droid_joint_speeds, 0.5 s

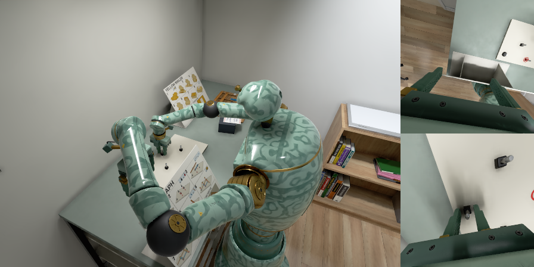R joints 94 0 -105 39 -109 91 102, 630 -61 39, 0 0 -100, -100 1 0, 30. L joints 153 63 -117 108 164 -130 89, 417 343 345, 0 0 -100, 0 -100 0, 110. Torso joints 275. Base. Camera 34 696 937, 33 -71 -63, -90 -43 1

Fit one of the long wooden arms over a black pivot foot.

[0.43, 0.48, 0.03, 0.85, 0.00, 0.26, 0.36, 0.73, 0.00, 0.00, 0.00, 0.00, 0.00, 0.00, 0.00, 0.00, 0.000, 0.000, 0.000, 0.000]
